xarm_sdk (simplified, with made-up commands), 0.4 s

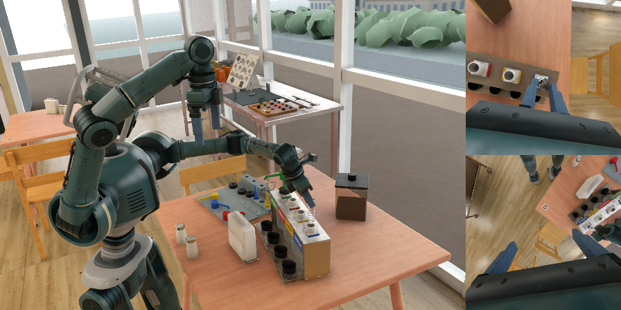R 406 -94 1466, 0 0 -100, 0 100 0, 110. L 616 228 1102, 35 20 -91, 50 -87 0, 23. Base. Camera 788 -996 1804, -31 87 -38, 95 30 -8
right.set_servo_cartesian([405.8, -93.8, 1466.3, 180.0, 0.0, 180.0])
right.set_gripper_position(850)
left.set_servo_cartesian([615.8, 228.3, 1101.5, -179.8, -23.9, 29.6])
left.set_gripper_position(181)
base.move(0.0, 0.0, 0.0)

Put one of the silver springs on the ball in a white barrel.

left.set_servo_cartesian([615.5, 228.7, 1086.1, -179.7, -23.9, 29.6])
left.set_gripper_position(167)
base.move(-0.2, 0.0, 0.0)
